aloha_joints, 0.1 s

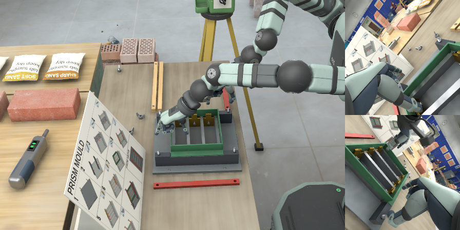R joints 129 -7 54 96 55 2 11, 521 36 116, 1 -3 -100, 100 1 1, 44, tips 13 2 100, 13 80 105, 5 37 62, -8 34 55. L joints 112 18 51 64 43 -4 -37, 689 174 102, 1 -2 -100, -100 0 -1, 60, tips 12 10 103, 13 -88 104, 5 -37 62, -9 -34 56. Torso joints 721. Base. Camera 630 1284 1065, 4 -78 -63, -100 -1 -5
[1.950, 0.316, 0.885, 1.111, 0.751, -0.068, -0.640, 0.74, 0.012, 0.010, 0.103, 0.013, -0.088, 0.104, 0.005, -0.037, 0.062, -0.009, -0.034, 0.056, 2.259, -0.131, 0.936, 1.674, 0.953, 0.031, 0.190, 0.54, 0.013, 0.002, 0.100, 0.013, 0.080, 0.105, 0.005, 0.037, 0.062, -0.008, 0.034, 0.055, 0.721, 0.000, 0.000, 0.000]

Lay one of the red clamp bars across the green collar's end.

[1.951, 0.317, 0.886, 1.113, 0.752, -0.068, -0.639, 0.73, 0.012, 0.007, 0.104, 0.013, -0.088, 0.104, 0.005, -0.037, 0.062, -0.009, -0.033, 0.056, 2.297, 0.019, 0.892, 1.840, 0.913, 0.098, 0.165, 0.38, 0.013, 0.013, 0.090, 0.013, 0.071, 0.093, 0.005, 0.036, 0.063, -0.008, 0.034, 0.055, 0.721, 0.000, 0.000, 0.000]
